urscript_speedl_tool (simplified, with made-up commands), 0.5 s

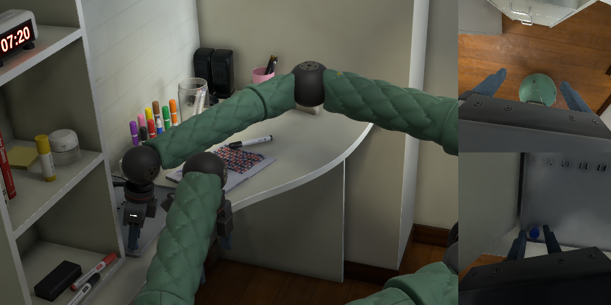R -295 987 1375, -21 98 1, 5 0 100, 34. L -93 903 1168, 0 100 0, 45 0 90, 110. Base. Camera 1768, -3 49 87, 100 7 0

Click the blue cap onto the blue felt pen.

right: speedl(in_tool([0.002, 0.000, -0.011, 0.00, 0.00, 0.00]), a=5)
right: rq_move(255)
left: speedl(in_tool([0.000, 0.000, 0.000, 0.00, 0.00, 0.00]), a=5)
left: rq_move(0)
set_base([0.000, 0.000, 0.000])
